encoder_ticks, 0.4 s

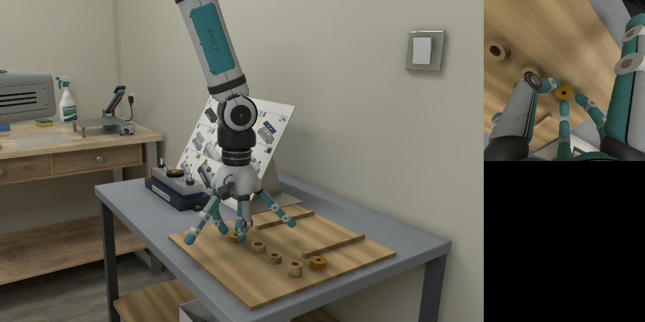R joints 48 53 107 0 20 -101, 384 -355 33, 0 0 -100, 60 80 0, 37, tips 0 -25 147, 113 -36 129, 16 22 147, -16 22 147, -113 -37 129. Torso joints 841. Base. Camera -347 -787 413, 84 48 -26, 50 -87 1
2591,2647,3269,2051,2276,896,37,0,-25,147,113,-36,129,16,22,147,-16,22,147,-113,-37,129,841,0,0,2048

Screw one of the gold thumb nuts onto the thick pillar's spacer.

2590,2658,3264,2051,2269,897,24,0,-20,146,112,-37,130,12,16,147,-11,15,147,-113,-37,130,841,0,0,2048
